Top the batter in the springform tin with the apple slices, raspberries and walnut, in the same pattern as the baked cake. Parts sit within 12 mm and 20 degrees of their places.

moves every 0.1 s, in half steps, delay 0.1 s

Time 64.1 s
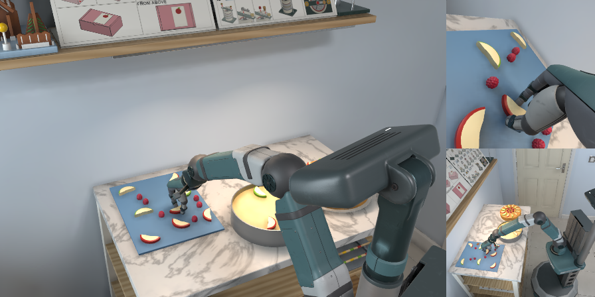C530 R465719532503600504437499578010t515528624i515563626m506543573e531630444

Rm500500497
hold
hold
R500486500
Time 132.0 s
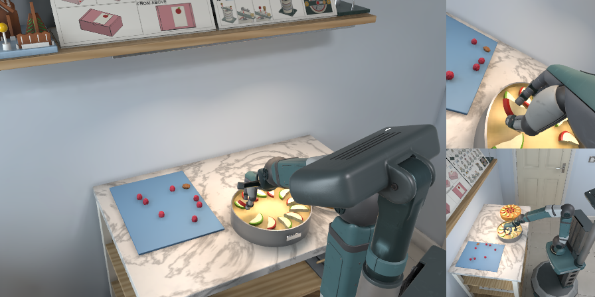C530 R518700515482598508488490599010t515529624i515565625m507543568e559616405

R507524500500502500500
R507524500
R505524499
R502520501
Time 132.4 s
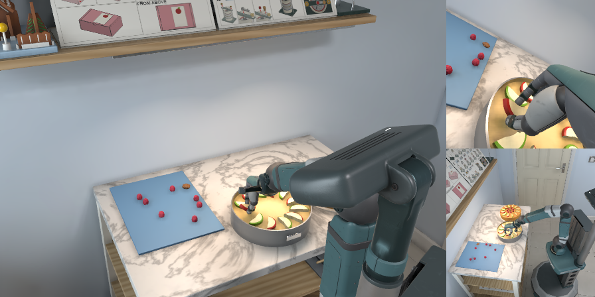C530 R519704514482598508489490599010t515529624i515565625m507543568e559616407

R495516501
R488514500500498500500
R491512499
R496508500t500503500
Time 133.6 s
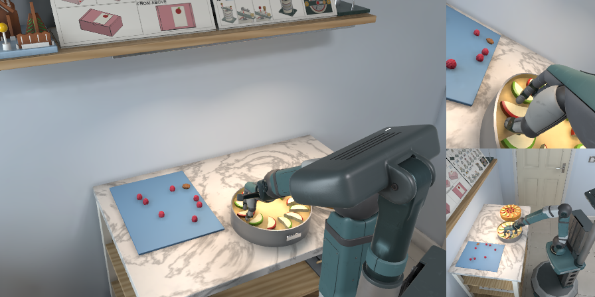C530 R518709514482598508488490599017t515524624i516569625m507543570e558616410

Rt500499500
Rm500500502
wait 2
R500486500
R496472500501498498500t501501500
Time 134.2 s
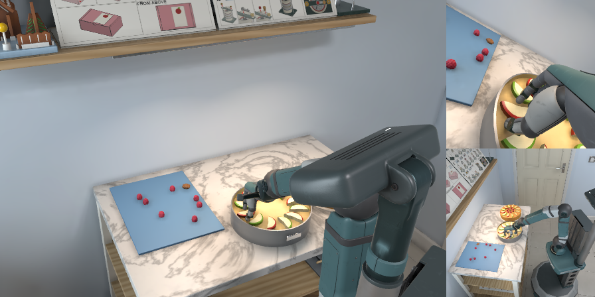C530 R518709514482598508488490599018t515524624i516570625m507543574e558616410

R477456503501488494500t501504499i500496499m500500499
R454450507503476488500t500501500i499500500m499500501
R424468510502462480500t500503500i500497500m500500499
R401494511504450474500i500498500m500500498
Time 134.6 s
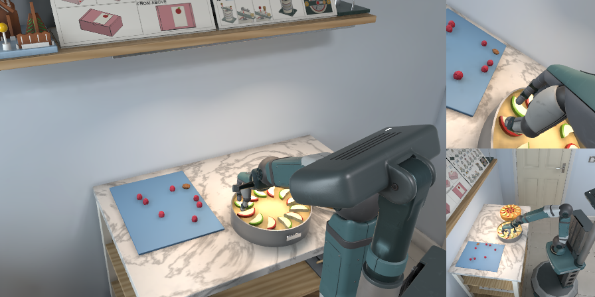C530 R511700516487599508476489596015t515526624i515568625m506543574e558616408

R388516512506444471500t500499500i500501500m500501501
R386528511507446472500i500502500
R393534508507450476500
R404536505508456479500
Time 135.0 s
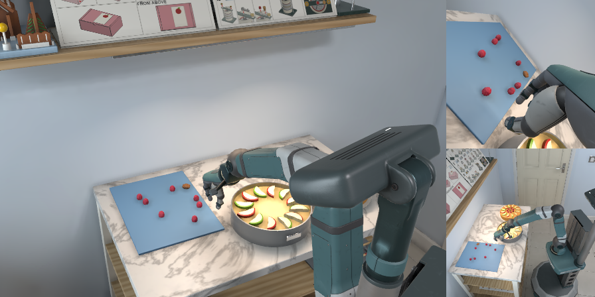C530 R490703518505599510439495579016t515525624i515569625m506544574e551618420

R429530502506468485500
R456522499505480491500
R480512498
R492504498
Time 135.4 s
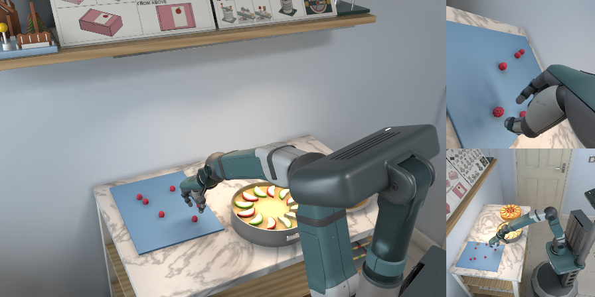C530 R478709520512598516424499565016t515525624i515569625m506544574e543621429

R497502498
hold
hold
hold
R500516500500500500500
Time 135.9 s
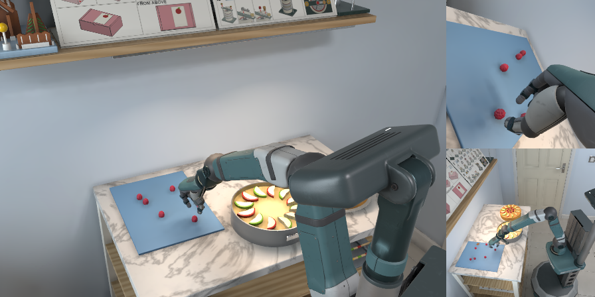C530 R478709519512598516424499565017t515525624i515569625m506544574e542621429

R500534500
R500542500
R500538500
R501528498
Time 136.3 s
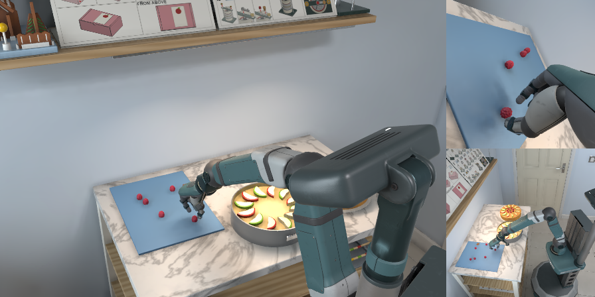C530 R477715519512598516424499565017t515525624i515569625m506544574e541622431

R500518500
hold
R500502500
Rt500504500i500496500
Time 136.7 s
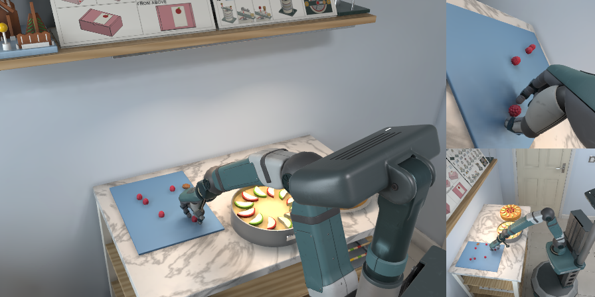C530 R477719519512598516424499565017t515525624i515569625m506544574e540623433

hold
Rt500504500i500496500
Rt500504500i500496500
Ri500496500
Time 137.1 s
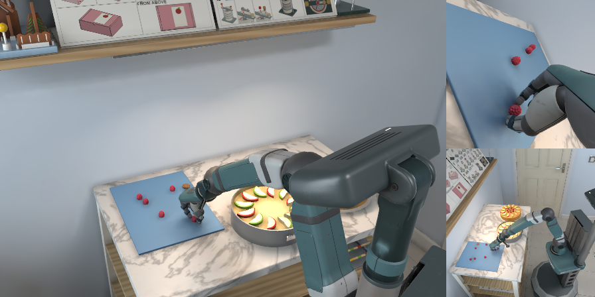C530 R478719519512598516424499565011t515528624i516565625m506544574e540623433

Rt500503500i500496500
Rt500503500i500495500
Rt500501500i500499500
Ri500499499m500500498
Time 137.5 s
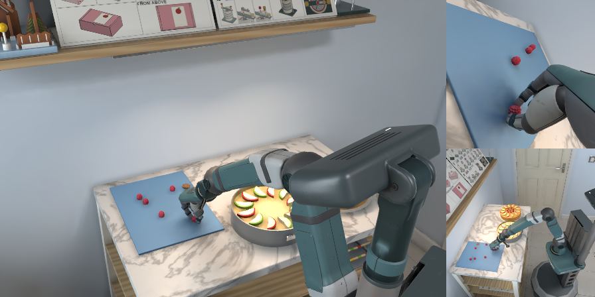C530 R478719519512598516424499565007t515531624i516562626m506544575e540623433

R500502500
Rt500503499i500497499m500500498
Rm500499498
hold
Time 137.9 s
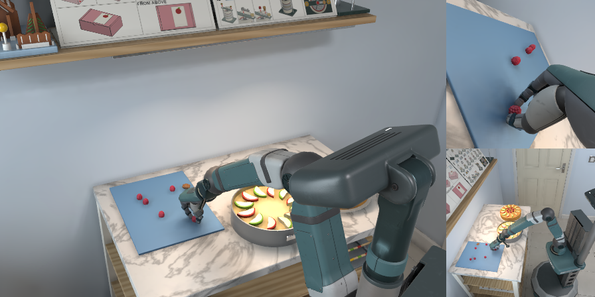C530 R478719519512598516424499565007t515531624i515561625m506544573e540623433

R500498500i500498500
R500488500
R503474502t500502500
R519452504500504500500
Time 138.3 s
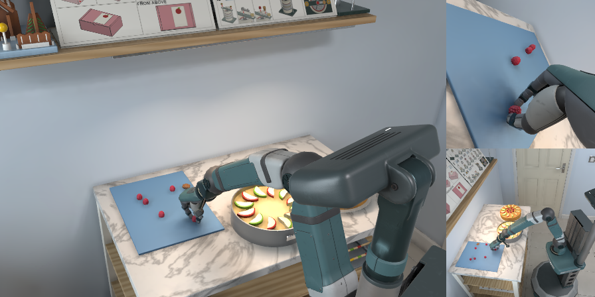C530 R478718519512598516424499565006t515532624i515561626m506543571e540623432

R539438509500508500500
R570438516500514500500
R594450521500518500500
R610464526500522500500
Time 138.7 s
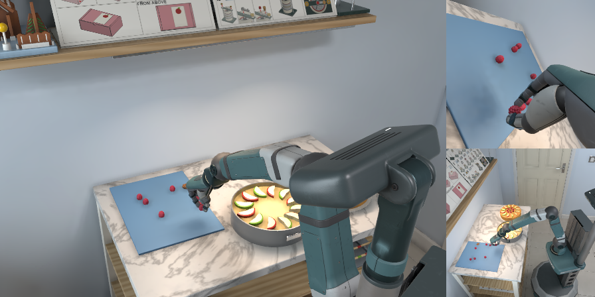C530 R485707521512598515428499569006t515531624i515561626m506543571e545620427

R616474527502524501500
R621482528500526500500
R621486528500526500500
R615492526501524498500
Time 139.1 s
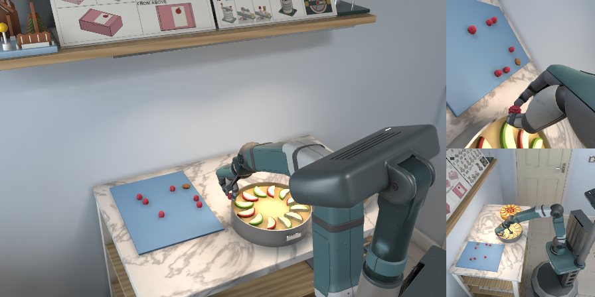C530 R508701526514598513441498580006t515531624i515561626m506543571e552618421

R604498525501522498500
R579500519501516498500
R551504512501510498500
R526504506
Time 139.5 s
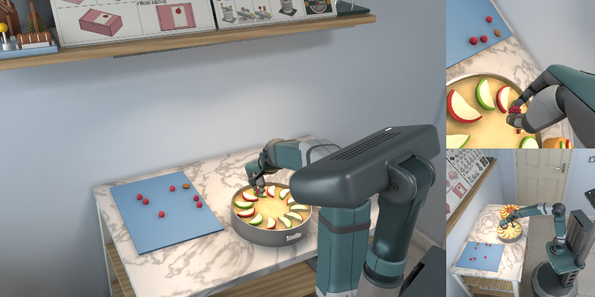C530 R528700530516598511454497589006t515531624i515561626m506543571e556617420

R512502503500502500500
hold
hold
R500516500
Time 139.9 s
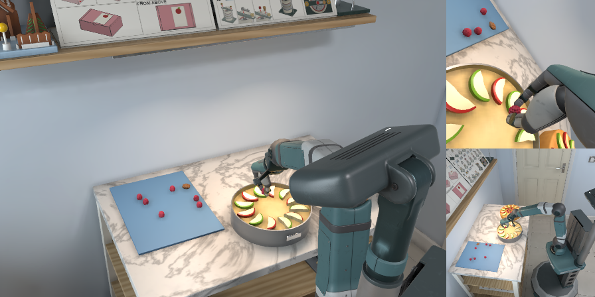C530 R531700531517598511456497590006t515531624i515561626m506543571e556617420

R499532502
R499538502
R500534500
R500526500
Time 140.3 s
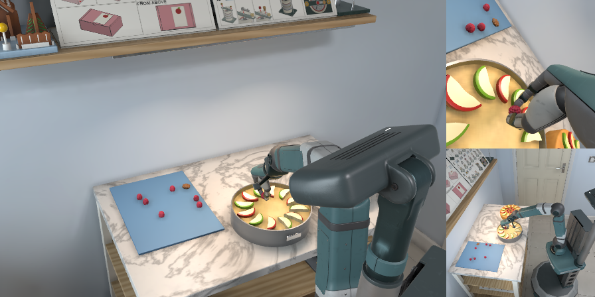C530 R531705531517598511456497590006t515531624i515561626m506543571e555618422

R500516500
Rt500501500i500499500
Rt500499500i500501500
Rt500497500i500503500
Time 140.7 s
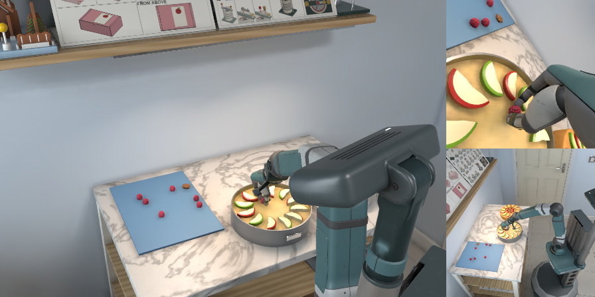C530 R531709531517598511456497590006t515531625i515561626m506543571e555618424

Rt500496500i500504500
hold
Rt500499500m500500501
Rm500500502
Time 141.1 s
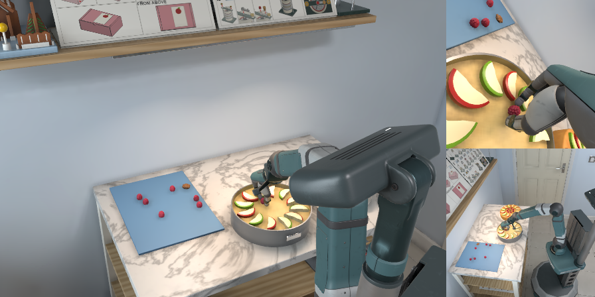C530 R531709531517598511456497590012t515527625i515565626m506543571e555618424

Rm500500502
hold
Rm500500501
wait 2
R500488500
R496476500t500497500i499503500
R480458502501494498500
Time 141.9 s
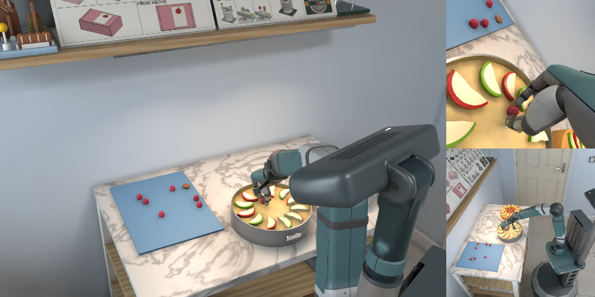C530 R531708531517598511456497590012t515528625i515566626m507543574e555618423

R459450506502486497500i500502500
R429462509503478495500
R403486510503472495500
R391506512504470493500
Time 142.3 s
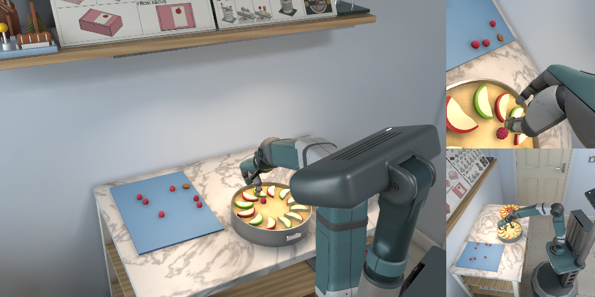C530 R521699533518597515445497584016t515525625i515568626m507543574e554618422

R389516511504470493500
R387524510504470493500
R388528508506470494500
R397530509506474494500
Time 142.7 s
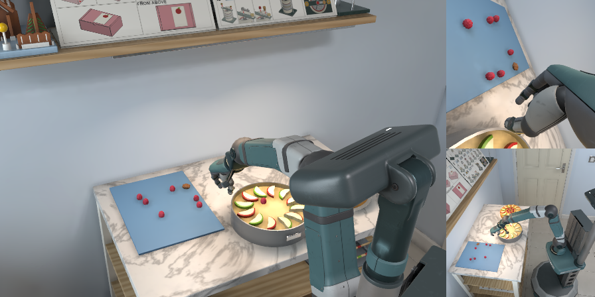C530 R498703536519596522428499570016t515525625i515568626m507543574e548621431

R408530506505478496500
R432526504504484498500
R460520501503490499500
R481508500
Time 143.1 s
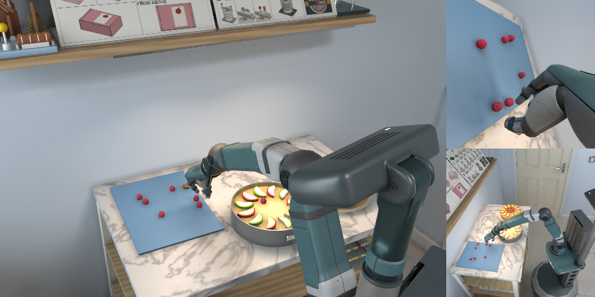C530 R482708537519594527419499558016t515525625i515568626m507543574e540625438

hold
hold
hold
R498518499
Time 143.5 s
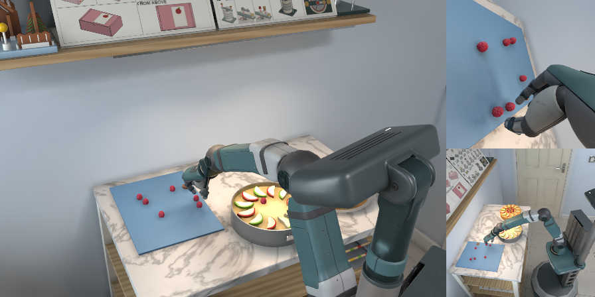C530 R480709537518594528418499558016t515525625i515568626m507543574e539626439

R498536499
R500544500
R500538500
R500528500
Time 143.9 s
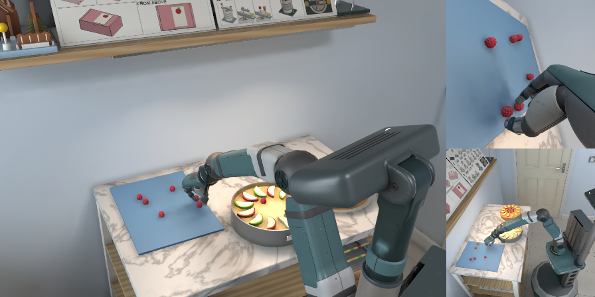C530 R480716537518594528418499558016t515525625i515568626m507543574e538627441

R500518500
hold
hold
Rt500506500i500493500
R500502500
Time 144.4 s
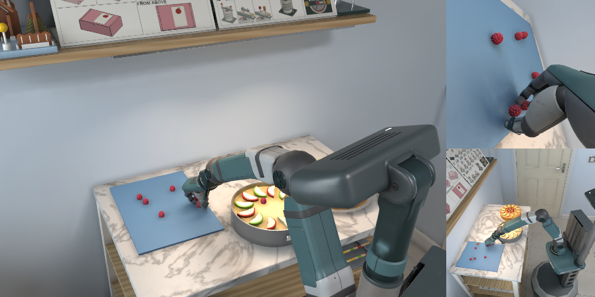C530 R480719537518594528418499558016t515525625i515568626m507543574e537628442

Rt500506500i500493500
Rt501505500i501493500
Rt501505500i501492500
Rt501502499i501495498
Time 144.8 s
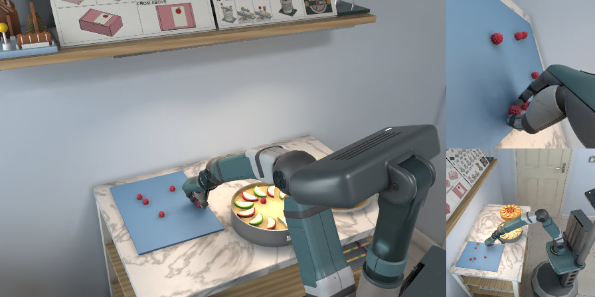C530 R480719537518594528418499558007t514530625i515562627m507543574e537628442

Rm500500499
Rm500500498
hold
hold
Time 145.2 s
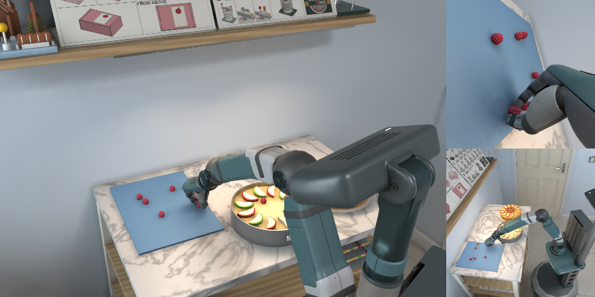C530 R480719537518594528418499558006t515530624i516560625m507543573e537628442

R500488500
R504474500
R522450499500504500500
R546436497501508503500
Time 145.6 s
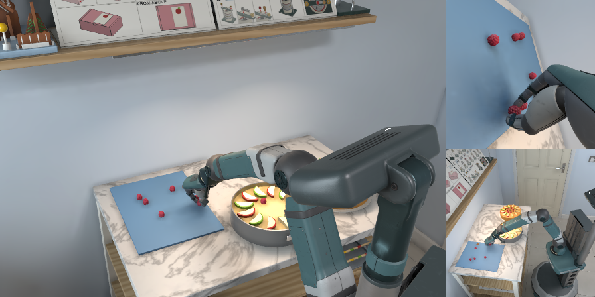C530 R481716537519594528419499558006t515530624i516560625m507543572e538627441

R579438493501516503500
R605450493500522504500
R619464492500526504500
R623474492500526504500
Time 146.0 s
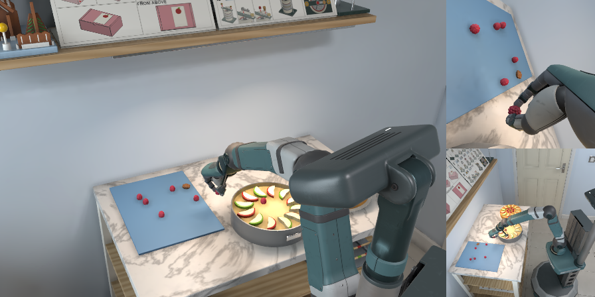C530 R498704536519595526427496568006t515530624i516559625m507543572e546622432

R628480492500528504500
R630486493500530504500
R623492492501528503500
R611496494501526503500
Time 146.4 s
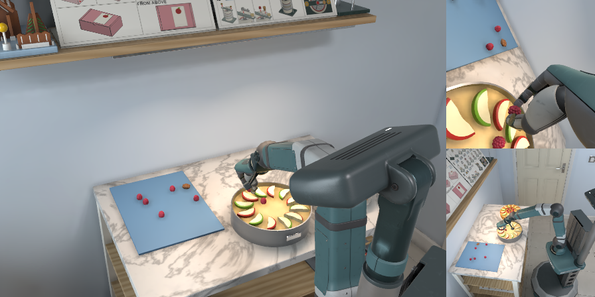C530 R523700533520595522442494581006t515530624i516559625m507543572e554618423

R584500496501520503500
R557504499500512500500
R530506501500506500500
hold
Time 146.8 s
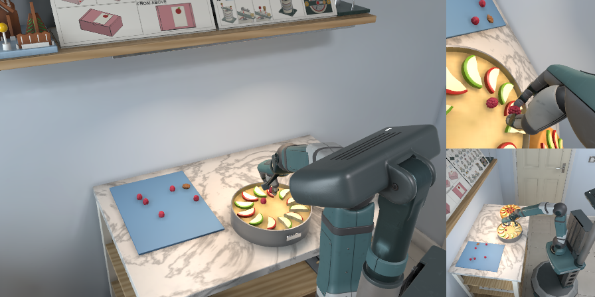C530 R538700532522596520452493588006t515530624i516559625m507543572e557617418

R504500500
hold
hold
hold
R500510500505496496500
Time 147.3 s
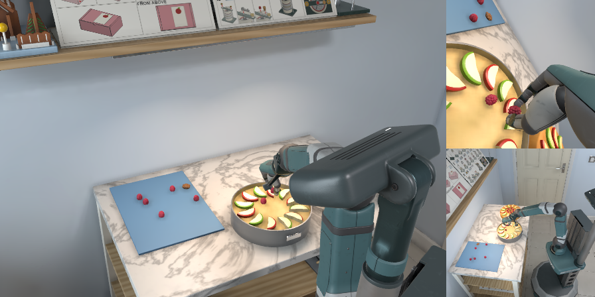C530 R539700532522596520453492588006t515530624i516559625m507543572e557617418

R500522500510492494500
R498530499510492494500
R498530499509494496500
R498526499
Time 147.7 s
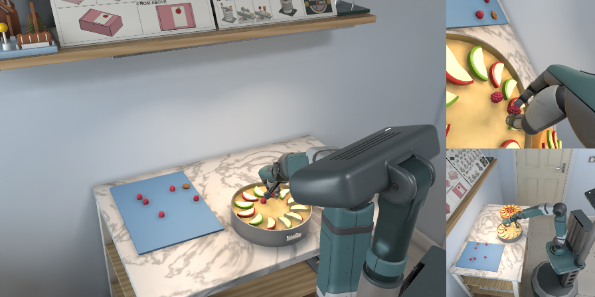C530 R539705533524593526449489585006t515530624i516559625m507543572e557617418

R501522498
R500516500
R500508500t500502500i500498500m500500499
R500502500t500501500i500499500
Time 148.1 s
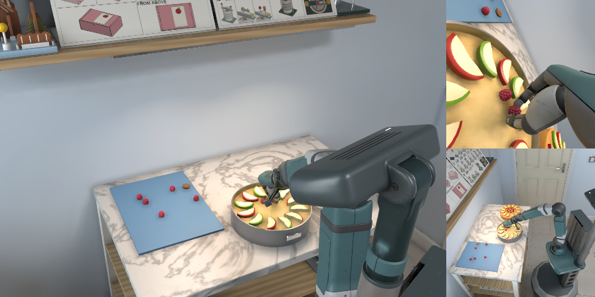C530 R539709533524593528448488585006t515530624i516560625m507543572e557617420

Rt500499500i500501500m500500501
Rt500497500i500503500m500500501
R500500500
hold
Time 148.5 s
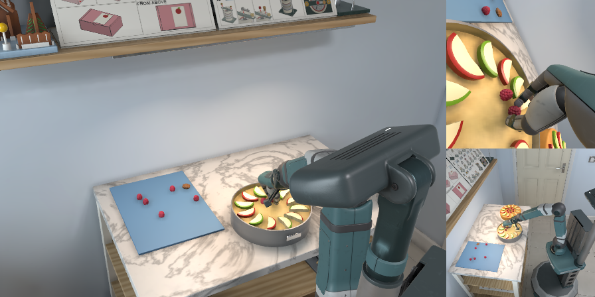C530 R539709533524593528448488585009t515528625i516561626m507543573e557617420

Ri499503500
hold
Ri500502500
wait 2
R500488500
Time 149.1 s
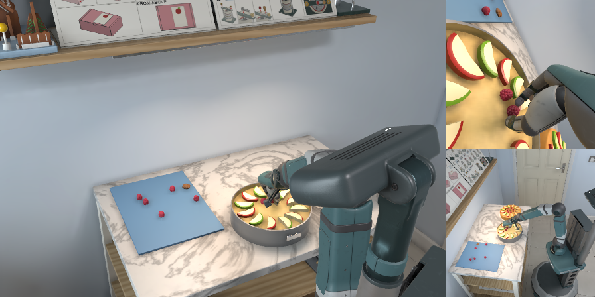C530 R539709533524593528448488585012t515527624i515565626m507543573e557617420

R494472499t500497500i499504500
R472458497498496503500t500498500m500500501
R442452496494494506500i500503500
R411464493492490509500
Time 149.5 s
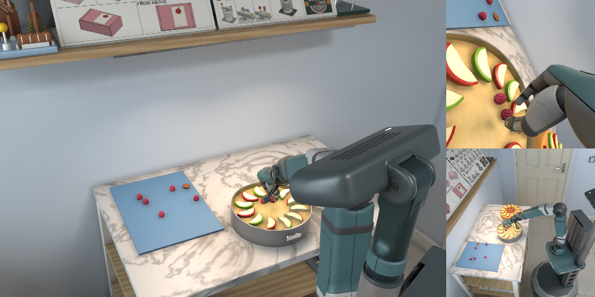C530 R536704532523593528447488584015t515525624i515567626m507543573e557617418

R389480492491488511500m500500501
R376496489488488512500
R372506489488490512500
R370510488488490512500
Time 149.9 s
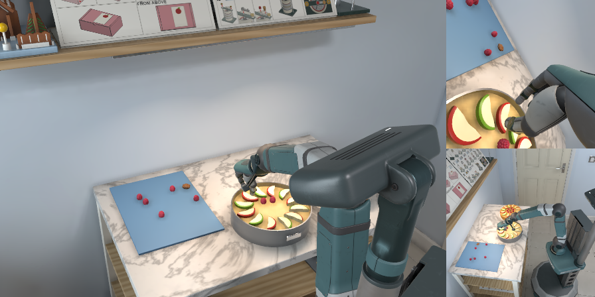C530 R515699531515596523442490581016t515525624i515568626m507543574e554618420

R370514488487490511500
R370516488487492511500
R368520487487494511500
R370522488488494509500
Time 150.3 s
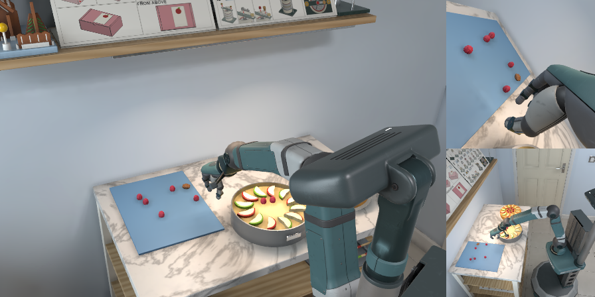C530 R489701528507599514438493578016t515525624i515568626m507543574e547620428

R372522489489494507500
R379524488487496506500
R393524488489498507500
R422520491492498505500
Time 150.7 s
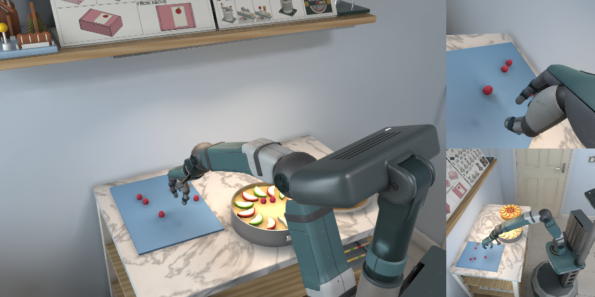C530 R463706526502600505435497576016t515525624i515568626m507543574e535626437

R450514494
R476506497499500502500
R490504497
hold
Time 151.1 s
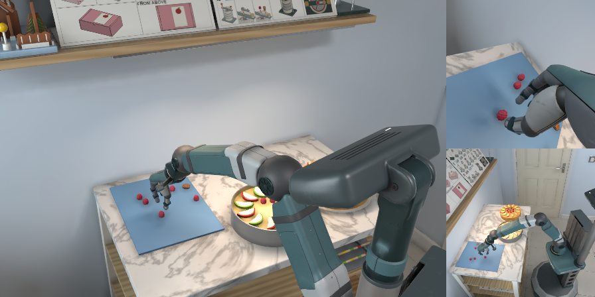C530 R452709525500600501434499575016t515525624i515568626m507543574e529630441

hold
R500516500500500500500
R500534500
R499542502
